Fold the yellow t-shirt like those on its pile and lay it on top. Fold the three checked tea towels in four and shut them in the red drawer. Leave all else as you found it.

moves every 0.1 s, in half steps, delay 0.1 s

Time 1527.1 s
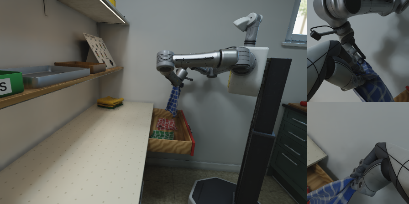C515 R559553658494600503475496597000t516536634i525551635m507553636r488552631e645530671 L559553616500578563486562423000t517460635i526448635m507447637r489449631e516507491

R501504497492510493500t501512497e485466507 L501506497498500496500t503477491
R499504498492510493500t501512497e485470505 L501506497498498495500t503477491
R499506498493508490500t501512497e484474503 L500506496498498495500t503477491
R501506497493510490500t501512496e483476501 L500506496496500495500t503477491
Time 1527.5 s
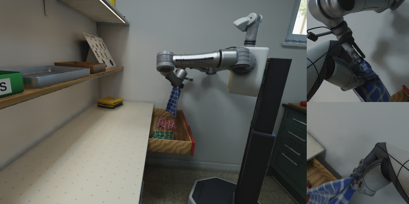C515 R559555658500600497483503598000t516536634i525551635m507553636r488552631e642523672 L559555616503580561489560421000t517460635i526448635m507447637r489449631e516508491

R501504497492510493500t501512496e485480500 L501506497496500495500t503477491
R499504498492510493500t501512496e482480499 L501506497498498495500t503477491
R500506500493510490500t501512496e482480499 L501506497498498495500t503477491
R499506498493510490500t501512497e482478499 L500506496498500495500t503477491
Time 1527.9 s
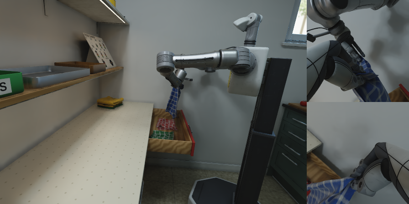C515 R559557658507599491491509599000t516536634i525551635m507553636r488552631e640518673 L559557616505581558492559419000t517460635i526448635m507447637r489449631e516508491

R499506498494510492500t501512497 L500506496497500497500t503477491
R501504497494510492500t501512497e483490497 L500506496497498497500t503477491
R501504497492508493500t501512496e483488497 L503504497498498495500t503477491
R501504497495506494500t501512496e486486498 L503504497t503477491
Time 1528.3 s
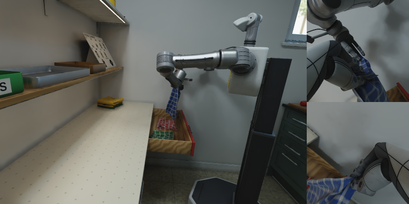C515 R559559658512598486499515599000t516536634i525551635m507553636r488552631e636514672 L559559616508582557494557418000t517460635i526448635m507447637r489449631e516508491

R501502497496506495500t501512496 L501502497499500498500t503477491
Rt501512496e490490498 L501500497499500498500t503477491
R501498497t501512497 L501500497t503477491
Rt501512497 Lt503477491
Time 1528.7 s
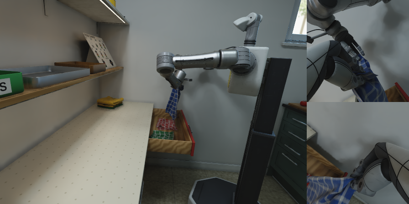C515 R559560658515597482503517598000t516536634i525551635m507553636r488552631e635512672 L559560616509582556495556418000t517460635i526448635m507447637r489449631e516509491

Rt501512497 Lt503477491
Rt501512496 Lt503477491
Rt501512496 Lt503477491
Rt501512496 Lt503477491
R500498496t501512496 Lt503477491
Rt501512497 Lt503477491
Rt501512497 Lt503477491
Rt501512497 Lt503477491
Rt501512496 Lt503477491
Rt501512496 Lt503477491
Rt501512496 Lt503477491
Rt501512496 Lt503477491
R503498497t501512497 Lt503477491
R505502496t501512497e498492501 L505500498t503477491
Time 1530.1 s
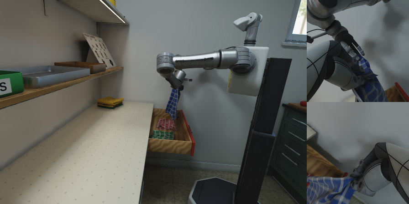C515 R559560658515597482503517598000t516536634i525551635m507553636r488552631e635511672 L559560616509582556495556418000t517460635i526448635m507447637r489449631e516510491

R507508497500502500500t501512497e499482503 L507504497t503477491
R511512499t501512496e503488503 L510508498t503477491
R513514500t501512496e505494502 L513510499t503477491
R515516500t501512496e505492502 L514512498t503477491
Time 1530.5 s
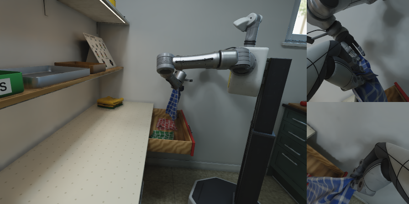C515 R560562658515597482504517598000t516536634i525551635m507553636r488552631e636509673 L560561616509582556496556418000t517460635i526448635m507447637r489449631e516511492

R515518500500502500500t501512496e505494502 L516512497t503477491
R515518500t501512497e505496502 L516512497t503477491
R515520500t501512497e505494502 L514512498t503477491
R515518500501502502500t501512497e505492502 L514512498t503477491
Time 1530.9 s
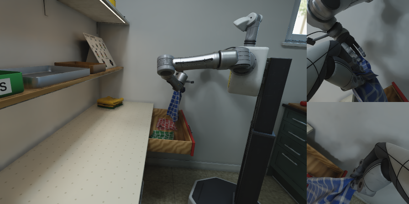C515 R563566659515597482504517598000t516536634i525551635m507553636r488552631e639507674 L563564616509582556496556418000t517460635i526448635m507447637r489449631e517513493

R515518500t501512496e505494502 L514512498t503477491
R515518500t501512496e503496501 L514512498t503477491
R513516500500502500500t501512496e503496501 L514510498t503477491
R511514499t501512496 L514510496t503477491
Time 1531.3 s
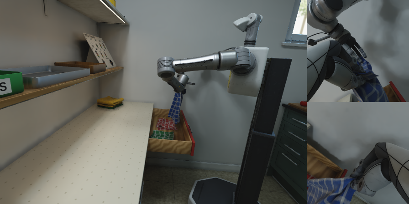C515 R566571659514597482505517598000t516536634i525551635m507553636r488552631e641505675 L566568616509582556496556418000t517460635i526448635m507447637r489449631e518516495

R511512499t501512497 L512508497t503477491
R508508499t501512497 L507504497t503477491
R505506498t501512497 L505502498t503477491
Rt501512496 Lt503477491
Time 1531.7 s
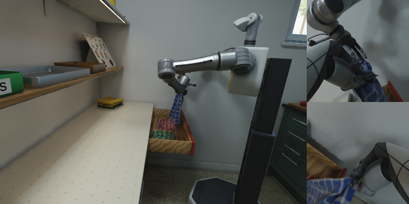C515 R568574660514597482506517598000t516536634i525551635m507553636r488552631e642506675 L568570616509582556495556418000t517460635i526448635m507447637r489449631e518518496

Rt501512496 Lt503477491
Rt501512496 Lt503477491
Rt501512496 Lt503477491
Rt501512497 Lt503477491
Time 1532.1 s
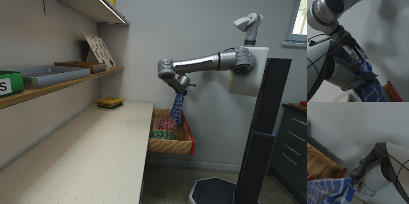C515 R568575660514597482506517598000t516536634i525551635m507553636r488552631e643506675 L568570616509582556495556418000t517460635i526448635m507447637r489449631e519518496

Rt501512497 Lt503477491
Rt501512497 Lt503477491
Rt501512496 Lt503477491
Rt501512496 Lt503477491
Rt501512496 Lt503477491
Rt501512496 Lt503477491
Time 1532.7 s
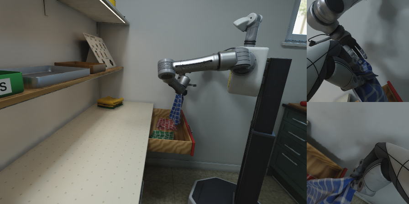C515 R568575660514597482506517598000t516536634i525551635m507553636r488552631e643506675 L568570616509582556495556418000t517460635i526448635m507447637r489449631e519518496

R499498494t501512497 L499500494t503477491
R498500490503502501500t501512497 L498502490t503477491
R494502487t501512497 L493502485t503477491
R493504484t501512496 L492504482t503477491
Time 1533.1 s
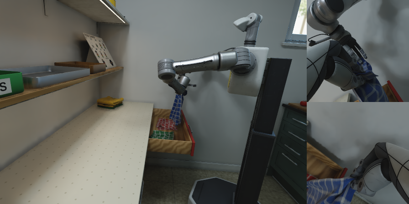C515 R568575659513598483507517598000t516536634i525551635m507553636r488552631e642506675 L568570616509582556495556418000t517460635i526448635m507447637r489449631e518519495

R491506480t501512496 L491506480497502499500t503477491
R489506481t501512496 L490506478t503477491
R489506481t501512497 L490504478500500500500t503477491
R491506480t501512497 L489504481t503477491e499508478
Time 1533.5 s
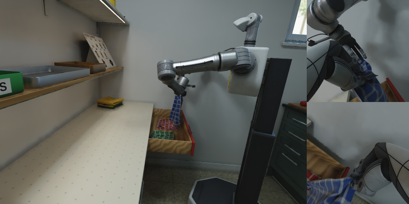C515 R566577656513598483507516598000t516536634i524551635m507553636r488552631e639508674 L566572612510583555495555417000t517460635i526448635m507447637r489449631e518520491

R492504482t501512497e480500494 L490504483t503477491
R493504484t501512496e480494494 L493504484t503477491
R493502485t501512496e482492495 L495504485t503477491
R495502489t501512496e485492496 L495502489t503477491
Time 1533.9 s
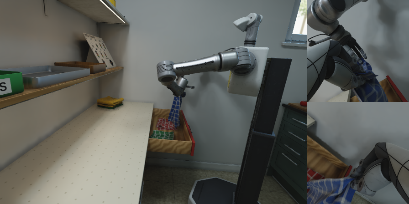C515 R564578652513598483507516598000t516536634i525551635m507553636r488552631e635509673 L563573609510583555495556417000t517460635i526448635m507447637r489449631e518521487

Rt501512497e490494498 L499500492t503477491
Rt501512497 Lt503477491
Rt501512497 Lt503477491
Rt501512496 Lt503477491
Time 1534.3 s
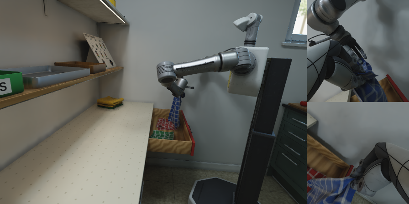C515 R563579651513598483507516598000t516536634i525551635m507553636r488552631e633507672 L563574607510583555495556417000t517460635i526448635m507447637r489449631e518522485

Rt501512496 Lt503477491
Rt501512496 L501498497t503477491
Rt501512497 Lt503477491
Rt501512497 Lt503477491
Rt501512496 Lt503477491
Rt501512496 Lt503477491
R499496498t501512496 L498498496t503477491
R494496496t501512497 L494498496t503477491
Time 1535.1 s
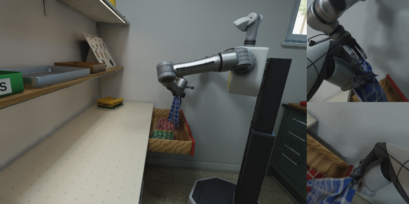C515 R563579651513598483507516598000t516536634i524551635m507553636r488552631e634507672 L563574607510583555495556417000t517460635i526448635m507447637r489449631e518522485

R488496497t501512497 L488496497t503477491
R480496496t501512497 L480496496t503477491
R476496496t501512496 L476496496t503477491
R472496497501500502500t501512496 L474496496t503477491
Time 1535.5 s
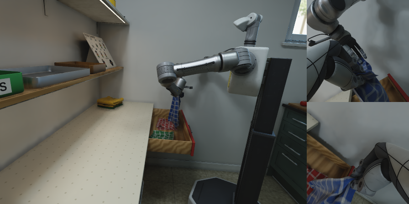C515 R559579651513598483507516598000t516536634i525551635m507553636r488552631e631507671 L559574607510583555495556417000t517460635i526448635m507447637r489449631e518522483

R472496497t501512496 L472496497t503477491
R472496495t501512497 L472494497t503477491
R472494497t501512497 L472496495t503477491
R472494497t501512497 L472496495t503477491
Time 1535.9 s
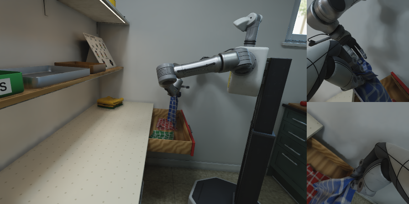C515 R553578651513598483507516598000t516536634i524551635m507553636r488552631e626508670 L553573607510583555495556417000t517460635i526448635m507447637r489449631e518524480

R472496497t501512496 L472496497t503477491
R472496495t501512496 L472494497t503477491
R472496497t501512496 L472496497t503477491
R472496497t501512496 L472496497t503477491
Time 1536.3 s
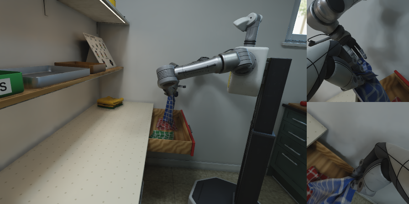C515 R546578650513598483507516598000t516536634i524551635m507553636r488552631e621509667 L546573607510583555495556417000t517460635i526448635m507447637r489449631e519526477

R474496496t501512497 L474496496t503477491
R477496497t501512497e476498487 L476496496t503477491
R481496498499498503500t501512497e480496489 L483496497503500501500t503477491
R488496497t501512496 L488496499t503477491
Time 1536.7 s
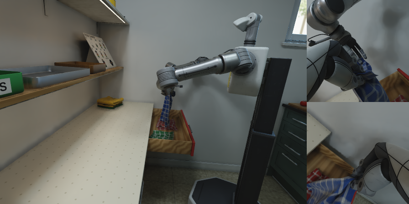C515 R541578650513598483506516598000t516536634i525551635m507553636r488552631e616509664 L540572607510583555495556417000t517460635i526448635m507447637r489449631e519528475

R495496498t501512496 L495496498t503477491
R497496499t501512496 L499498498t503477491
Rt501512497 Lt503477491
Rt501512497 Lt503477491
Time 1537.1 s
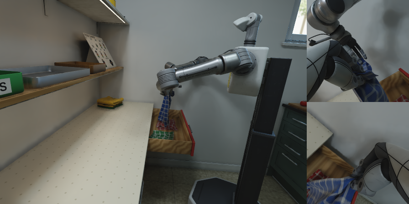C515 R539577650512598482506517598000t516536634i524551635m507553636r488552631e615508664 L539572607510582556495556418000t517460635i526448635m507447637r489449631e520530474

Rt501512497 Lt503477491
Rt501512496 Lt503477491
Rt501512496 Lt503477491
R504498498t501512496 L504498498t503477491
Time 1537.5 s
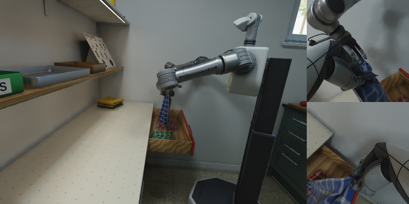C515 R539577650512598483506517598000t516536634i525551635m507553636r488552631e615508664 L539572607510582556495557418000t517460635i526448635m507447637r489449631e520530474

Rt501512496 Lt503477491
R502498499t501512497 Lt503477491
R502498499t501512497 Lt503477491
Rt501512497 Lt503477491
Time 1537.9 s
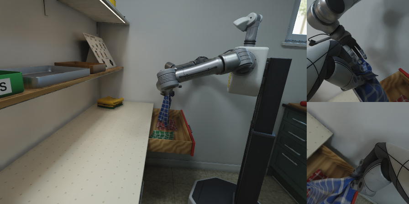C515 R539577650512598483506517598000t516536634i524551635m507553636r488552631e615508664 L539572607510582556495557418000t517460635i526448635m507447637r489449631e520530474

Rt501512496 Lt503477491
Rt501512496 Lt503477491
Rt501512496 Lt503477491
Rt501512497 Lt503477491
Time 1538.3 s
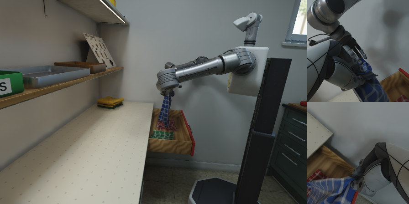C515 R539577650512598483506517598000t516536634i524551635m507553636r488552631e615508664 L539572607510582556495557418000t517460635i526448635m507447637r489449631e520530474

Rt501512497 Lt503477491
Rt501512497 Lt503477491
R502496499t501512496 L502496499t503477491
R504488500t501512496 L504490500t503477491
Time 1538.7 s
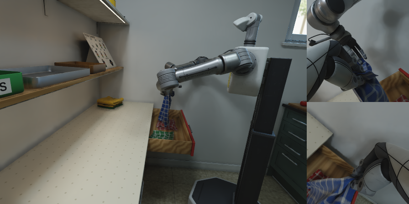C515 R539577650512598483506517598000t516536634i525551635m507553636r488552631e615508664 L539572607510582556495557418000t517460635i526448635m507447637r489449631e520530474

R508478503501500502500t501512496 L508482503498500501500t503477491
R511466504500500504500t501512496 L511472504499500503500t503477491
R514458507501502506500t501512497 L513464505t503477491
R517454508501502506500t501512497 L514460507500500504500t503477491
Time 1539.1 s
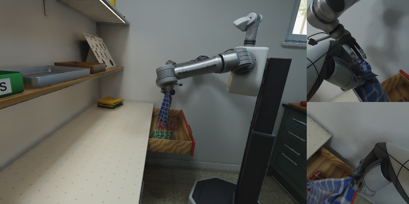C515 R540572651510598483505517598000t516536634i524551635m507553636r488552631e617506665 L540568608509583556495556417000t517460635i526448635m507447637r489449631e518525476

R517450508499500507500t501512497 L515456509t503477491
R517450508499500507500t501512496 L515456509499500503500t503477491
R514450507501500506500t501512496 L514458507499500503500t503477491e491442519
R514456507501500506500t501512496 L513462505500500504500t503477491
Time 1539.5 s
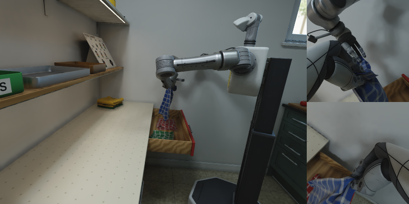C515 R543562653504598483505517598000t516536634i525551635m507553636r488552631e623501669 L543560610507583555494556417000t517460635i526448635m507447637r489449631e516513480

R511462506501500506500t501512497 L511468506t503477491
R510470502500500504500t501512497e511482504 L509476505t503477491e500490509
R507480501t501512497 L507482501t503477491e500486509
R504490498t501512496 Lt503477491
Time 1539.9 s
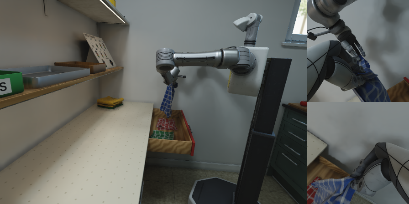C515 R545555655500599483504517598000t516536634i525551635m507553636r488552631e628497671 L545554612506583555493555417000t517460635i526448635m507447637r489449631e515505483

R501494497t501512496 Lt503477491
Rt501512496 Lt503477491
Rt501512496 Lt503477491
Rt501512497 Lt503477491
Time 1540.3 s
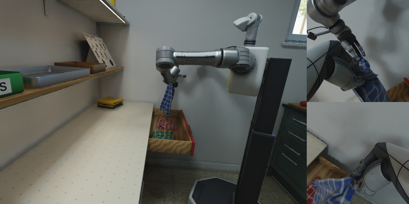C515 R545554655500598483504517598000t516536634i525551635m507553636r488552631e628496671 L545553612506583555493556417000t517460635i526448635m507447637r489449631e515502483

Rt501512497 Lt503477491
Rt501512497 Lt503477491 B498500500
Rt501512496 Lt503477491 B488499499
Rt501512496 Lt503477491 B473498499
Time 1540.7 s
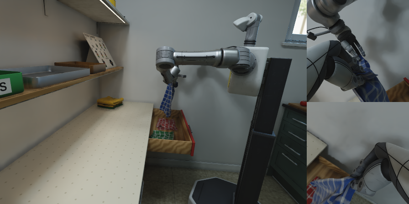C515 R546554655501598483504517598000t516536634i525551635m507553636r488552631e628496671 L545553612506583555493555417000t517460635i526448635m507447637r489449631e515502483

R511492495501500502500t501512496 L511492495501500502500t503477491 B462497499
Rt501512496 Lt503477491 B462497498
Rt501512497 L508494494t503477491 B471497499
Rt501512497 Lt503477491
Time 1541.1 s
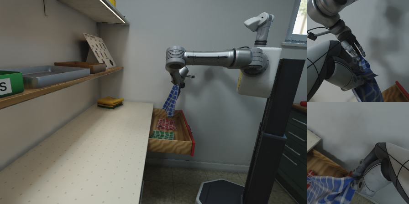C515 R563553649499599483505517598000t516536634i525551635m507553636r488552631e642496666 L562552605505583556492556418000t517460635i526448635m507447637r489449631e528501479

Rt501512497 Lt503477491
Rt501512496 Lt503477491
Rt501512496 Lt503477491
Rt501512496 Lt503477491
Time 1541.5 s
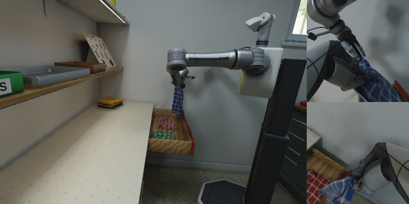C515 R560556650501598482505518598000t516536634i525551635m507553636r488552631e644496664 L559554607506583555493555417000t517460635i526448635m507447637r489449631e531503478

Rt501512496 Lt503477491
Rt501512497 Lt503477491
Rt501512497 Lt503477491
Rt501512497 Lt503477491
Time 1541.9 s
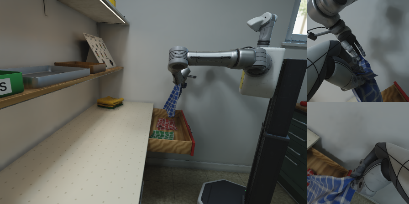C515 R563554649500599483505517598000t516536634i525551635m507553636r488552631e645496665 L562553605505583555492556417000t517460635i526448635m507447637r489449631e531502477

Rt501512496 Lt503477491
Rt501512496 Lt503477491
R507494497t501512496 Lt503477491
R514496498t501512496 L514496496t503477491
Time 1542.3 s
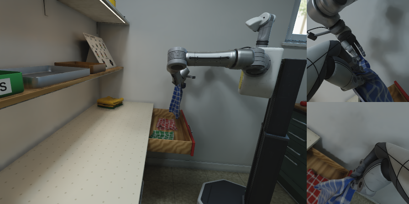C515 R562554649500599483505517598000t516536634i525551635m507553636r488552631e645496664 L561553606506583555492556417000t517460635i526448635m507447637r489449631e531502477

R522498499t501512497 L522500499t503477491
R531498501t501512497 L531500501t503477491
R540498501t501512497 L540500501t503477491
R548498500t501512496 L549500502t503477491
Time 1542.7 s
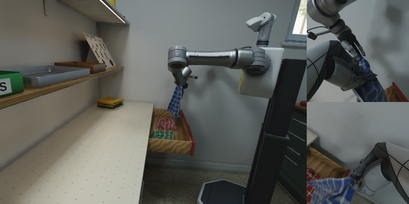C515 R567554649500599483505517598000t516536634i525551635m507553636r488552631e649496666 L566553606506583555492556417000t517460635i526448635m507447637r489449631e531501480

R551498501t501512496 L553500500t503477491
R552498503t501512496 L553500500t503477491e504484533
R551498501t501512497 L553498500t503477491e505482535
R551498501t501512497 L553500500t503477491e505486535
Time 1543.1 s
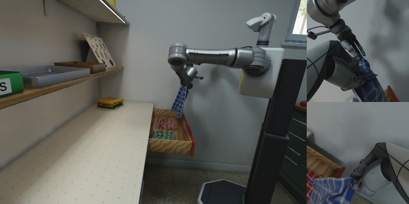C515 R578554650500599483505517598000t516536634i525551635m507553636r488552631e658495669 L577554607506583555492556417000t517460635i526448635m507447637r489449631e531497486

R551496501t501512497 L551500501t503477491
R551498501t501512496 L553500500t503477491
R550498499t501512496 L553500500t503477491
R551498501500500500500t501512496 L551498501t503477491e510496537
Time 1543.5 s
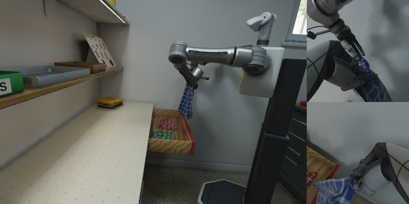C515 R589554651500599483505517598000t516536634i525551635m507553636r488552631e668492670 L588554608506583555492556417000t517460635i526448635m507447637r489449631e533494494

R551498501t501512496 L551500501t503477491e511494539
R547496501t501512497 L547500501t503477491e513494538
R539496500t501512497 L541498499t503477491
R528498498t501512497 L530498497t503477491
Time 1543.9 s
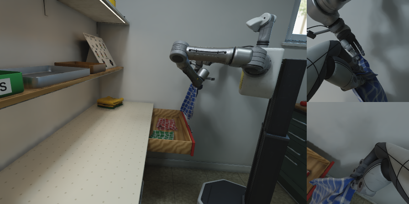C515 R599554652499599483504517598000t516536634i525551635m507553636r488552631e679490671 L599554609506583555492556417000t517460635i526448635m507447637r489449631e536493502

R519498498500498500500t501512496 L521498497t503477491
R510498498t501512496 L512498497t503477491
Rt501512496 Lt503477491
Rt501512496 Lt503477491
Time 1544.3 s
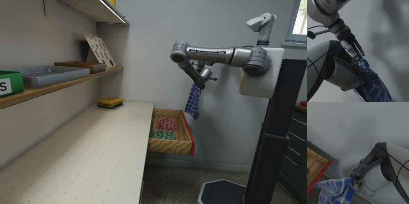C515 R603554652499599483504517598000t516536634i525551635m507553636r488552631e683489671 L603554609505583555492556417000t517460635i526448635m507447637r489449631e537493506

Rt501512497 Lt503477491
Rt501512497 Lt503477491
Rt501512497 Lt503477491
Rt501512496 Lt503477491
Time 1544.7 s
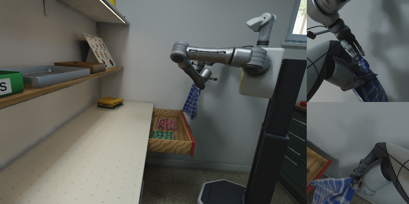C515 R603554652499599483504517598000t516536634i525551635m507553636r488552631e683489671 L602554609505583555492556417000t517460635i526448635m507447637r489449631e537493506

R500496496t501512496 L500498496t503477491
Rt501512496 Lt503477491
Rt501512496 Lt503477491
Rt501512497 Lt503477491
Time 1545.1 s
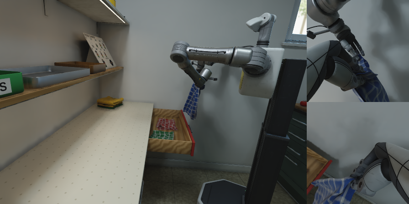C515 R602554652500599483504517598000t516536634i525551635m507553636r488552631e683489671 L602554609505583555492556417000t517460635i526448635m507447637r489449631e537493506

Rt501512497 Lt503477491
Rt501512497 Lt503477491
Rt501512496 Lt503477491
Rt501512496 Lt503477491
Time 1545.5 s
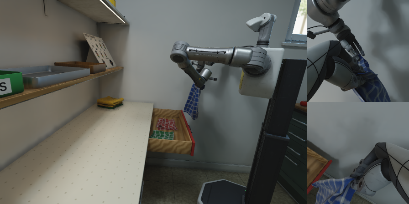C515 R602554652499599483504517598000t516536634i525551635m507553636r488552631e683489671 L602554609505583555492556417000t517460635i526448635m507447637r489449631e537493506

Rt501512496 Lt503477491
Rt501512496 Lt503477491
Rt501512497 Lt503477491
Rt501512497 Lt503477491
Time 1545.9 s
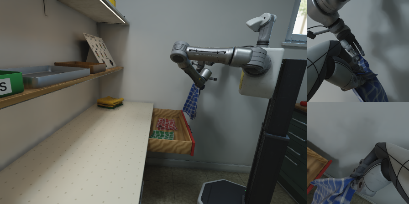C515 R602554652499599483504517598000t516536634i525551635m507553636r488552631e683489671 L602554609505583555492556417000t517460635i526448635m507447637r489449631e537493506

Rt501512497 Lt503477491
Rt501512496 Lt503477491
Rt501512496 Lt503477491
Rt501512496 Lt503477491
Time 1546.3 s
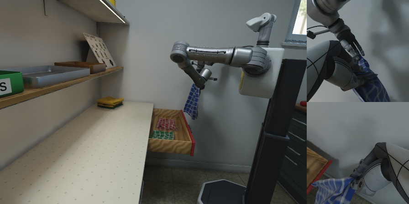C515 R602554652499599483504517598000t516536634i525551635m507553636r488552631e683489671 L602554609505583555492556417000t517460635i526448635m507447637r489449631e537493506

Rt501512496 Lt503477491
Rt501512497 Lt503477491
Rt501512497 Lt503477491
Rt501512497 Lt503477491
